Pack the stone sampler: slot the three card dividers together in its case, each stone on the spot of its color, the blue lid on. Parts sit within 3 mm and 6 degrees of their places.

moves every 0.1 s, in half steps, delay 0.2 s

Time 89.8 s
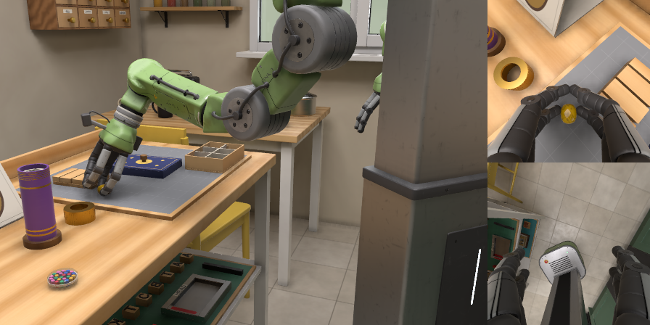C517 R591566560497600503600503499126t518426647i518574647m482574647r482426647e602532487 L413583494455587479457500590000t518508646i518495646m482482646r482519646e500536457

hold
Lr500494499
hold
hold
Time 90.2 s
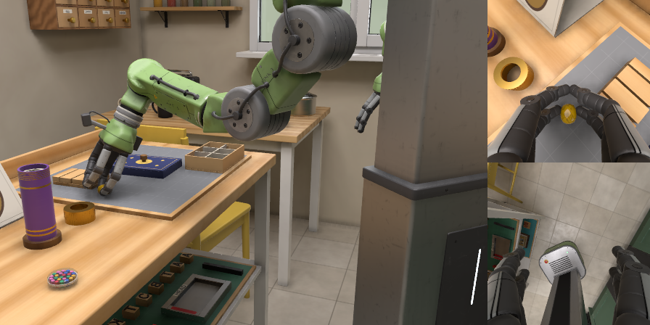C517 R591566560497600503600503499126t518426647i518574647m482574647r482426647e602532487 L413583494455587479457500590000t518507646i518495646m482482647r482519646e500536457

hold
hold
Lt500497499i500505498
hold
hold
hold
hold
hold
Li500504498
Lt500498499
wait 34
Li500503498
hold
hold
hold
Li500504499
L502496499
L502478499
L503458501500502500500
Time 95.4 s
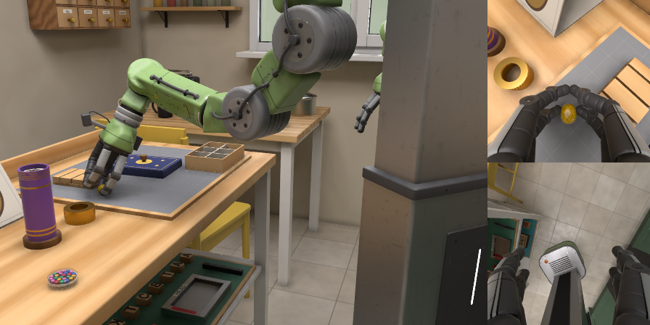C517 R591566560497600503600503499126t518426647i518574647m482574647r482426647e602532487 L413583494455587479457500590000t518508646i518494646m482482647r482519647e500536457

L517440511500514500500
L535432527500526500500
L556454545500536500500
L573484561500544500500
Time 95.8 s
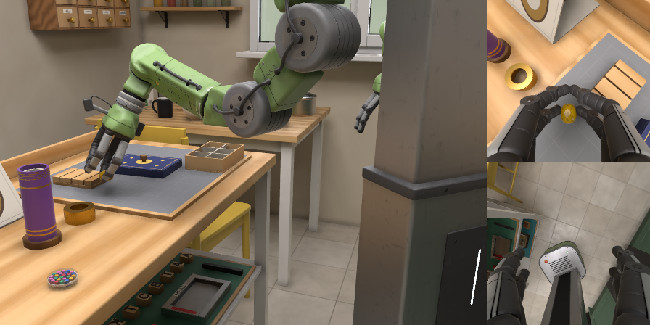C517 R590566560497600503600503499126t518426647i518574647m482574647r482426647e602532487 L416571497453587484467500594000t518508646i518495646m482482647r482519647e502533456

L581498568500550500500
L581500568500556500500
L579500567502560499500
L579500567502560499500
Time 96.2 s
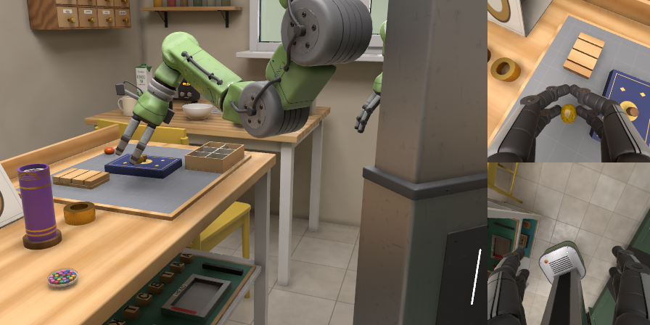C517 R591566560497600503600503499126t518426647i518574647m482574647r482426647e602532487 L433569512449586501503500600000t518508646i518495646m482482647r482519647e509534451

L579500567502562499500
L580500569501564497500
L580500569502562499500
L580502569502560499500
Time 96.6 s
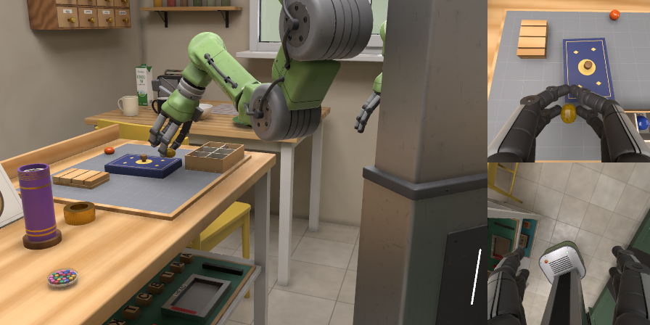C517 R591566560497600503600503499126t518426647i518574647m482574647r482426647e602532487 L450569528456587523547500588000t518508646i518495646m482482647r482519647e512534447

L580502569502556499500
L578500570501552497500
L577502568501548497500
L573502565502542499500
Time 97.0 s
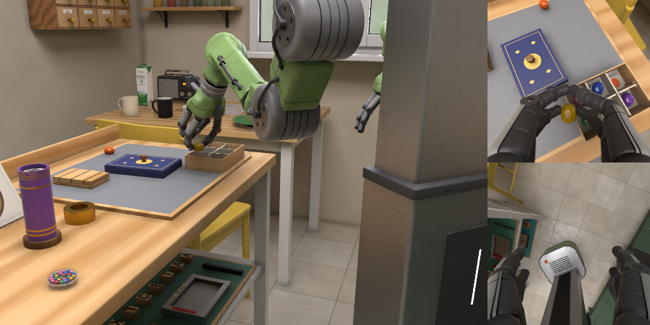C517 R591566560497600503600503499126t518426647i518574647m482574647r482426647e602532487 L467569543469587539579500562000t518508646i518495646m482482647r482519647e511534448

L559512550502528499500
L540518533501516497500
L519514515502508499500
L506504503
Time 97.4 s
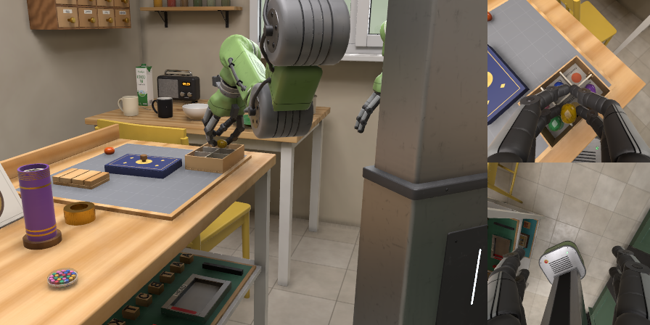C517 R591566560497600503600503499126t518426647i518574647m482574647r482426647e602532487 L480571555478587545590500543000t518508646i518495646m482482647r482519647e510535454

hold
L499498498
hold
hold
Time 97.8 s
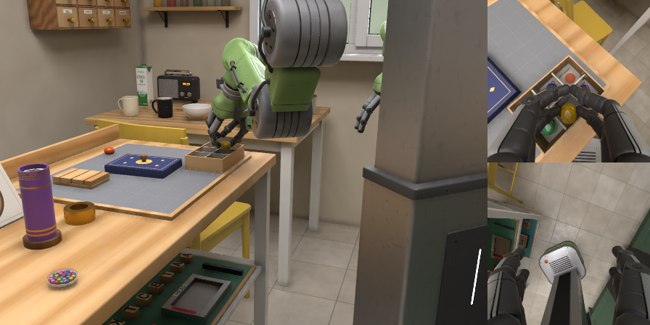C517 R591566560497600503600503499126t518426647i518574647m482574647r482426647e602532487 L480572556479586546591500542000t518508646i518495646m482482647r482519647e510535454

hold
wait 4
L500506500500502500500
L500514500497502499500
L499514498
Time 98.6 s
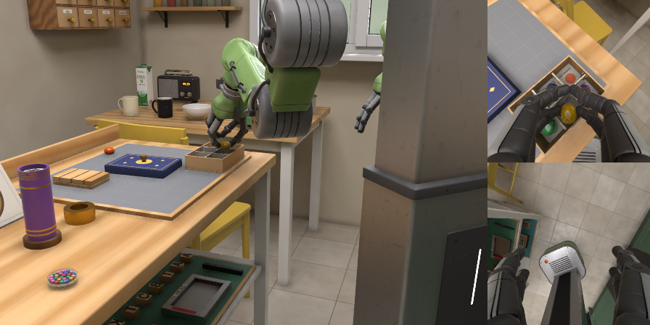C517 R591566560497600503600503499126t518426647i518574647m482574647r482426647e602532487 L480573556479586546591500541000t518508646i518495646m482482647r482519647e510535454

L499510498500500500500
L501506497t500499499
hold
Lt500498499
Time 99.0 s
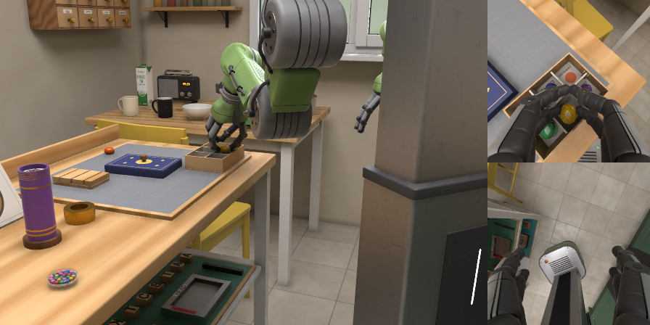C517 R591566560497600503600503499126t518426647i518574647m482574647r482426647e602532487 L480575556480587545591500541000t518508646i518495646m482482647r482519647e510536454

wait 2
Lt500500499i500501499m500505498r500495498
Lt500506500i500493500m500502499r500498499
Lt500512501i500485501m500498500r500501500
Lt500513501i500484501m500497500r500502500
hold
